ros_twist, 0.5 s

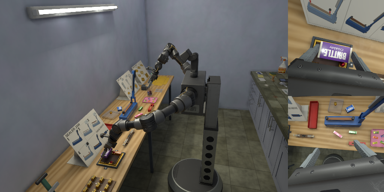R 489 -137 367, 46 13 -88, 28 -96 0, 110. L 652 548 69, 51 1 -86, 1 -100 0, 101. Base. Camera -58 1616 1076, 30 -86 -41, -95 -30 -6

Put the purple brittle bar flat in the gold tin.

right_twist: {linear: {x: 0.000, y: 0.000, z: 0.000}, angular: {x: 0.00, y: 0.00, z: 0.00}}
right_gripper: {position: 0.110}
left_twist: {linear: {x: 0.000, y: -0.001, z: -0.024}, angular: {x: 0.00, y: 0.01, z: 0.00}}
left_gripper: {position: 0.092}
cmd_vel: {linear: {x: 0.000, y: 0.000}, angular: {z: 0.000}}
